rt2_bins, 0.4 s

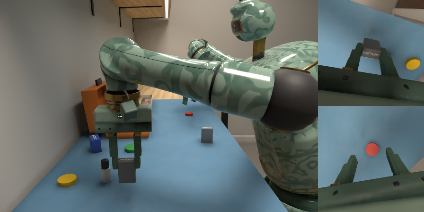R 438 -179 850, 17 -12 -98, -59 -81 0, 60. L 586 415 853, 1 2 -100, 99 13 1, 35. Base. Camera 467 864 1087, 10 -96 -24, -99 -10 -3

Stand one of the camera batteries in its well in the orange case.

0 128 128 128 128 128 128 116 131 109 150 128 129 89 208 128 128 128
